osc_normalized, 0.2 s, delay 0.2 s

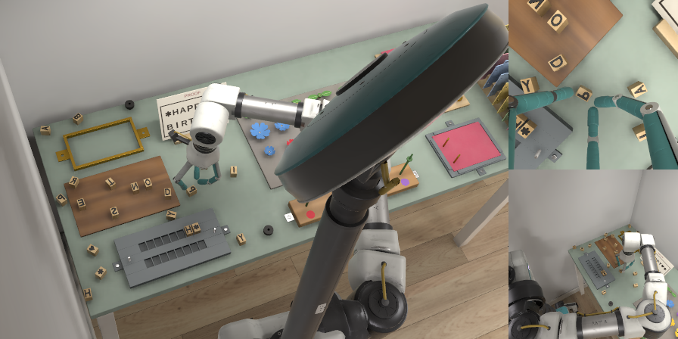R 575 7 59, 8 3 -100, 34 -94 0, 24, tips 0 -38 200, 7 4 200, -7 4 199. Base. Camera -229 280 1572, 45 -24 -86, -29 -95 11

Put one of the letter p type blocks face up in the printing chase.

[0.000, 0.000, 0.000, 0.007, 0.002, 0.004, 0.73, 0.000, 0.000, 0.000, 0.000, 0.000, 0.000, 0.000, 0.000, 0.000, 0.000, 0.000, 0.000]
